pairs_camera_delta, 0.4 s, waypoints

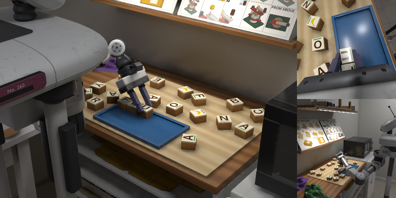R -14 25 1545, 43 90 4, -66 35 -67, 36. Base. Camera 1624, 0 -89 -45

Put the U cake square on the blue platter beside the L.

position x=+0 y=+1 z=+1 rotation rx=+0.1 ry=-0.1 rz=+0.2 grip=+12 | base forward=+0 left=+0 turn_left=+0.0
